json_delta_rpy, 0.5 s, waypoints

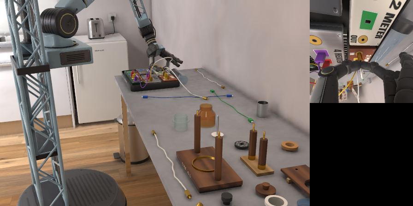R 692 172 85, 15 -53 -83, 98 -5 21, 0, tips 0 -12 159, 30 110 168, 0 7 161, -30 113 167. Base. Camera -250 -1659 599, 41 85 -33, 90 -44 -3

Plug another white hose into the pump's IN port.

{"arm": {"position": {"x": 0.2, "y": 0.2, "z": -0.7}, "grip": 0.13, "thumb": {"thumb_x": 0.0, "thumb_y": -10.1, "thumb_z": -1.3}, "index": {"index_x": 0.0, "index_y": 13.6, "index_z": -10.4}, "middle": {"middle_x": 0.0, "middle_y": 13.2, "middle_z": -1.3}, "ring": {"ring_x": 0.0, "ring_y": 13.0, "ring_z": -10.8}}, "base": {"forward": 0.1, "left": 0.0, "turn_left": 0.0}}
